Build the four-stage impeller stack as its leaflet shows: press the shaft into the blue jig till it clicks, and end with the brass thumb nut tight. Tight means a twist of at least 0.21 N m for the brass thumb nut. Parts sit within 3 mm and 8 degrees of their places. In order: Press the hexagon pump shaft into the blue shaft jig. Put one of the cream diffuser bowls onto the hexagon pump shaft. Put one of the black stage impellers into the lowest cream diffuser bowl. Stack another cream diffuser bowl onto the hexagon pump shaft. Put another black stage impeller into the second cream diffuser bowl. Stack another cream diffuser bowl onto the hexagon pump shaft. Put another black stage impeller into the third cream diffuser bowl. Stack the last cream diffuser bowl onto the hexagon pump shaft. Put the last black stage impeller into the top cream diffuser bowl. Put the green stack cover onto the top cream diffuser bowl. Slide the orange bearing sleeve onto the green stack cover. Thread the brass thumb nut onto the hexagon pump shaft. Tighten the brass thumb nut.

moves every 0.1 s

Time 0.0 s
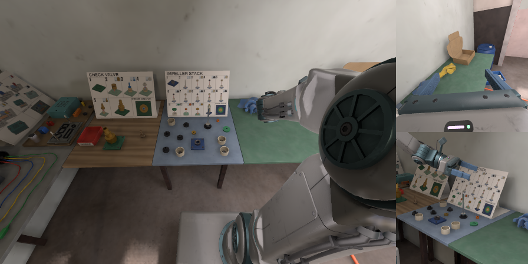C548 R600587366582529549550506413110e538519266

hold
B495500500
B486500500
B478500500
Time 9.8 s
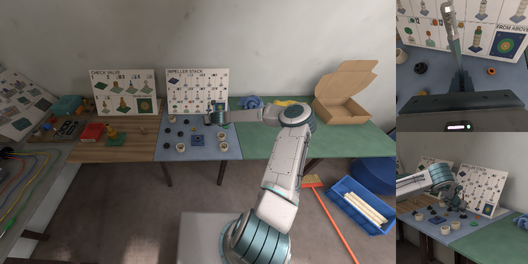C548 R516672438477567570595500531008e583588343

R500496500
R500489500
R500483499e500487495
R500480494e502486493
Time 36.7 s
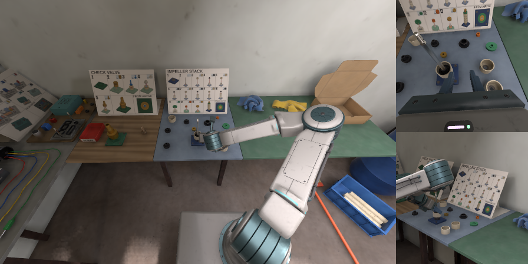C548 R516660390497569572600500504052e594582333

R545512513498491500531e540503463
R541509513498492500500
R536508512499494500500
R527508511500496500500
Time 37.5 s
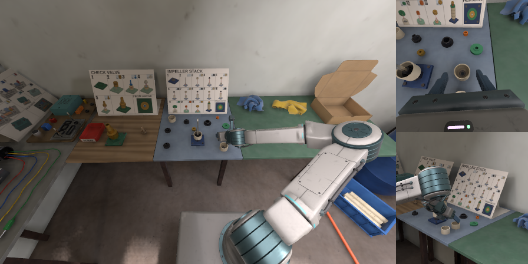C548 R537667398489571569599500516068e610584317

hold
hold
hold
hold
R499506503
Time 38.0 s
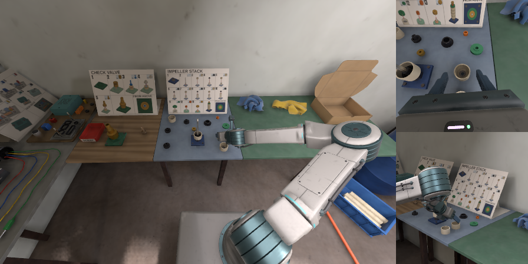C548 R537668398489571569599500516068e610584317

R498512507
R498519511501500500500
R497521513
R498518511
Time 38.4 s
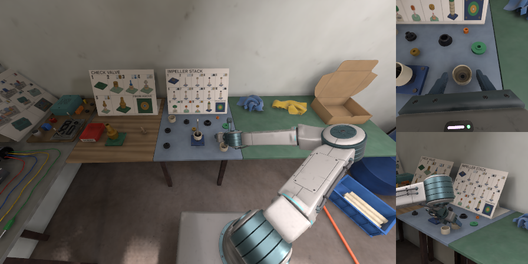C548 R535676403489571570599500516068e609591321

R499512508
R500506503
hold
hold
hold
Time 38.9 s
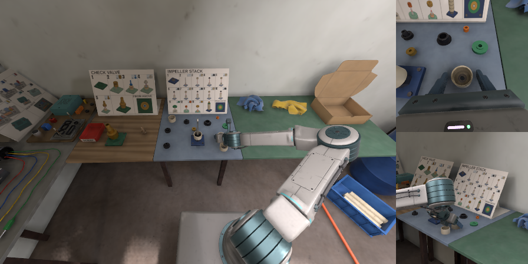C548 R535678404489571570599500516068e608594323

R500499500500500500460
R500499500500500500460
R500499500500500500460
R500500500500500500490
R500500500500500500490
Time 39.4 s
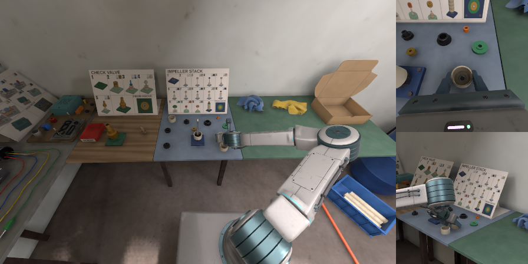C548 R536678404489571570599500516046e608594323

R500500500500500500490
R500499500
R500498500
R499493500
R498486499
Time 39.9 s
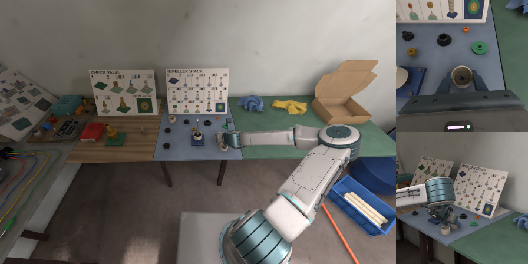C548 R535676404489571570599500516046e608593323

R495476498e497481496
R490466496500499500500e493472495
R484458494e488463495
R480453493500498499500e485458493
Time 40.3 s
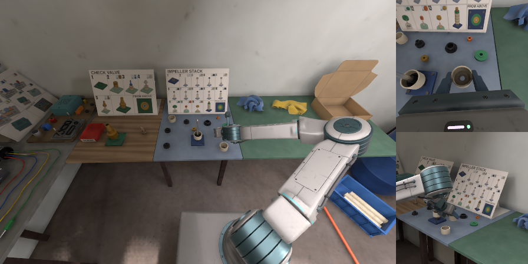C548 R532666403488570570599500517046e605581321

R480451494500498499500e483458491
R480451494500498500500e483458487
R481453494500498500500e483461486
R483457495500498500500e485466485
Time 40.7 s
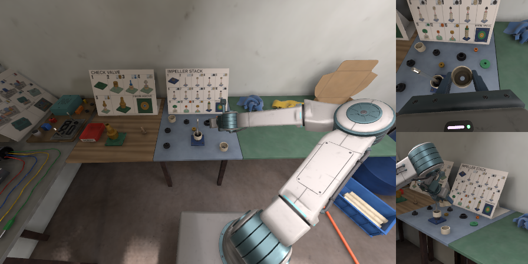C548 R523642400487571570598499520046e598564316

R486464496e487473487
R489472497500499500500
R492481498
R495488499
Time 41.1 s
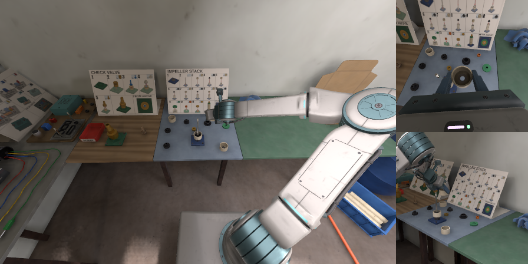C548 R518631399486571569598499521046e593555312

R497494499
hold
R500500500
hold
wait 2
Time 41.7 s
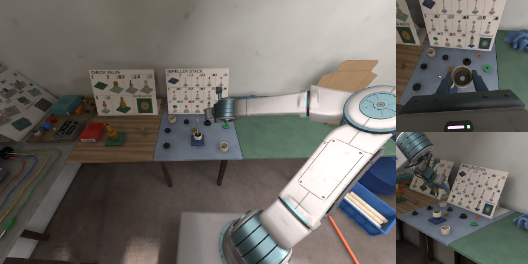C548 R517629398485571569598499521046e593553311

R493500501
R485500501
R475500501500500501500
R469500501e483503520
